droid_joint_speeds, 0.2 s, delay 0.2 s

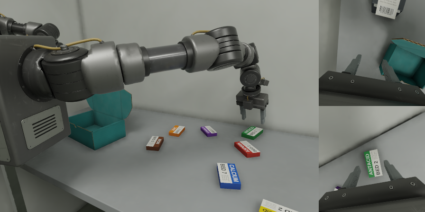R joints 104 60 -123 50 -60 11 -66, 575 -723 76, 29 -17 -94, -50 -87 0, 68. L joints 118 21 -111 106 -70 16 -22, 530 151 174, 12 -3 -99, -28 -96 -1, 60. Torso joints 636. Base. Camera -331 -572 403, 92 26 -29, 26 -96 -4

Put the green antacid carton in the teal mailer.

[-0.19, -0.01, 0.03, -0.04, 0.16, 0.02, 0.02, 0.38, 0.00, 0.00, 0.00, 0.00, 0.00, 0.00, 0.00, 0.46, 0.000, 0.000, 0.000, 0.00]
